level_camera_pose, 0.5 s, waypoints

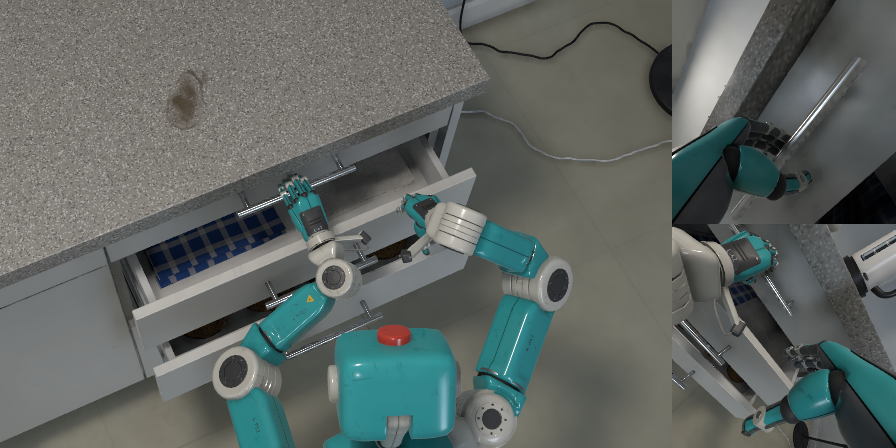R 200 1504 721, 0 100 -1, -44 1 90, 63, tips 10 -8 81, 14 69 82, 3 70 83, -8 70 80, -19 69 68. L 26 1538 800, -38 50 78, 22 87 -45, 31, tips 10 -11 82, 14 -51 83, 3 -51 83, -8 -52 80, -18 -53 72. Camera 2328, 5 90 43, 100 -6 0
R550876430500600499456501590063t500500500i500500500m500500500r500500500l500500500 L507884450462550578522587455031t500500500i500500500m500500500r500500500l500500500

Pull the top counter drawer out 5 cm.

R550876430500600500456500590063 Lt500501500l500499500
